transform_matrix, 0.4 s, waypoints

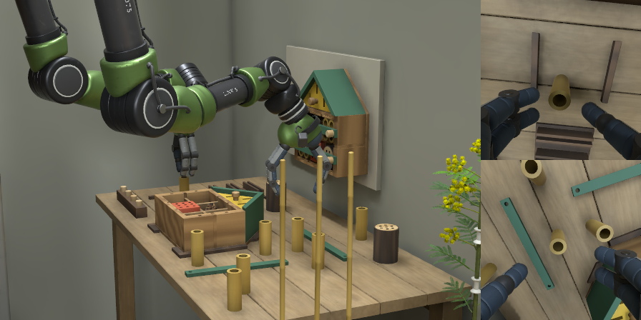R 546 -133 139, -3 1 -100, -89 46 3, 67, tips 0 -43 145, 12 42 147, -12 42 146. L 528 323 93, -1 -3 -100, 18 98 -3, 42, tips 0 30 145, 12 -30 146, -12 -29 146. Base. Camera -424 -1413 555, 53 82 -22, 84 -55 -1
right matrix: -0.459 -0.888 -0.033 0.546 -0.889 0.458 0.012 -0.133 0.005 0.034 -0.999 0.139; gripper: 0.067; thumb: 0.000 -0.043 0.145; index: 0.012 0.042 0.147; middle: -0.012 0.042 0.146
left matrix: -0.984 0.177 -0.005 0.528 0.177 0.984 -0.031 0.323 -0.001 -0.031 -1.000 0.093; gripper: 0.042; thumb: 0.000 0.030 0.145; index: 0.012 -0.030 0.146; middle: -0.012 -0.029 0.146
base: 0.000 0.000 0.000

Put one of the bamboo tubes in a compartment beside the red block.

right matrix: -0.631 -0.775 -0.021 0.655 -0.775 0.631 0.015 -0.275 0.002 0.026 -1.000 0.104; gripper: 0.068; index: 0.012 0.043 0.147
left matrix: -0.984 0.177 -0.005 0.528 0.177 0.984 -0.031 0.323 0.000 -0.031 -1.000 0.094; gripper: 0.043
